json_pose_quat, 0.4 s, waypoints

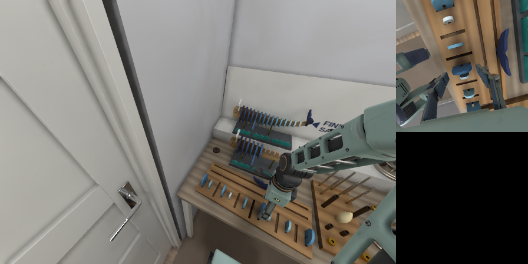R 338 28 89, 0 0 -100, 100 -9 0, 80. Base. Camera -5 173 698, 69 34 -64, 44 -90 0
{"arm": {"position": [0.338, 0.028, 0.089], "rotation": [0.001, 0.738, 0.674, 0.000], "gripper": 0.080}, "base": [0.000, 0.000, 0.000]}

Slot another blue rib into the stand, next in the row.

{"arm": {"position": [0.338, 0.029, 0.049], "rotation": [-0.001, 0.738, 0.675, -0.001], "gripper": 0.058}}
